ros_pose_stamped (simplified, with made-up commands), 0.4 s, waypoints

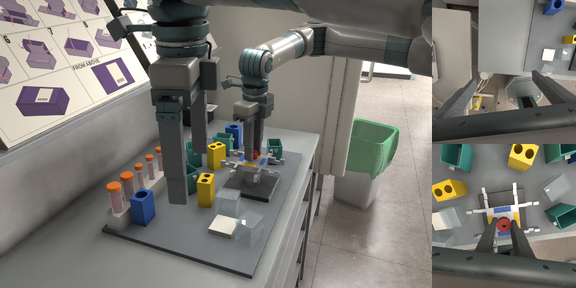R 567 -238 1021, 0 0 -100, -51 -86 0, 31. L 635 204 1231, 0 0 -100, 0 -100 0, 128. Base. Camera 523 620 1484, 15 -88 -45, -99 -16 -2
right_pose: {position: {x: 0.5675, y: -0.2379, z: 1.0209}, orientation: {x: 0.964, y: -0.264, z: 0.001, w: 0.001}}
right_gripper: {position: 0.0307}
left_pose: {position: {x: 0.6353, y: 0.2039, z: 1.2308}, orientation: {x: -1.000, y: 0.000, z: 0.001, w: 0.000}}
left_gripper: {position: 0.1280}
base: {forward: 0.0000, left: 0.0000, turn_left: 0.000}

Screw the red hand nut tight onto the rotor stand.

right_pose: {position: {x: 0.5675, y: -0.2377, z: 1.0208}, orientation: {x: 0.720, y: -0.694, z: 0.000, w: 0.001}}
right_gripper: {position: 0.0208}
left_pose: {position: {x: 0.6351, y: 0.2036, z: 1.2309}, orientation: {x: -1.000, y: 0.000, z: 0.001, w: 0.000}}
base: {forward: 0.0001, left: 0.0000, turn_left: 0.000}
